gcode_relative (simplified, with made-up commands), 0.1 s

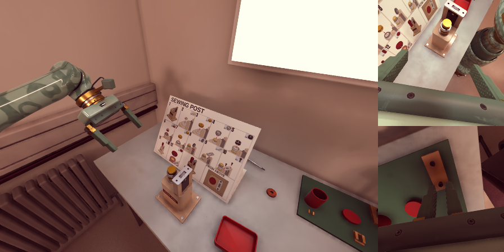R 379 -619 46, 0 0 -100, -67 -74 1, 17. L 504 209 261, -19 -62 -76, -96 29 0, 110. Base. Camera 172 3 542, 81 3 -59, 3 -100 0

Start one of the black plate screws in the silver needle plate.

T1 G91 G1 X-0.2 Y0.6 Z-3.5
